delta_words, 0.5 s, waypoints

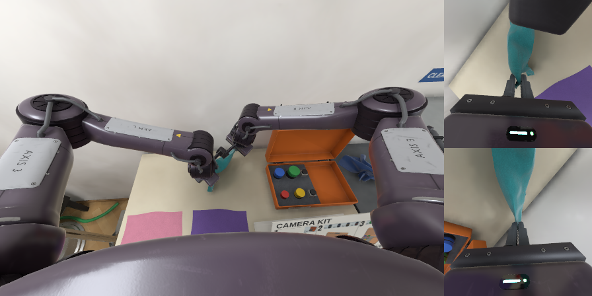R 69 584 414, -3 92 38, -73 -28 62, 2. L -63 584 276, -2 94 33, 69 25 -68, 11. Base. Head -3 54. Camera 735, 0 82 58, 100 0 0

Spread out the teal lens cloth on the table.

R right 1 up 32 away 8 tipaway 2 cw 11 tipleft 5 L left 25 up 33 away 36 tipaway 3 cw 11 tipleft 4 close 10 B500500500 E500500
